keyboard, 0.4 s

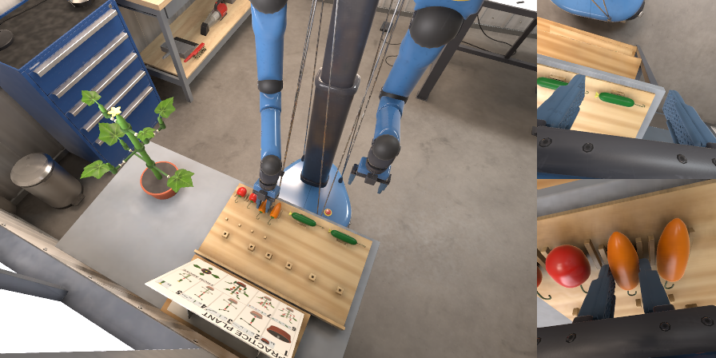R -40 1121 502, -15 94 -30, 89 0 -45, 31. L 326 934 501, 0 100 0, 93 0 -36, 94. Base. Camera 1158, -2 87 49, 100 2 0

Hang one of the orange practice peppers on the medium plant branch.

R> a17 r40 s3 k1 q3 l1 x31
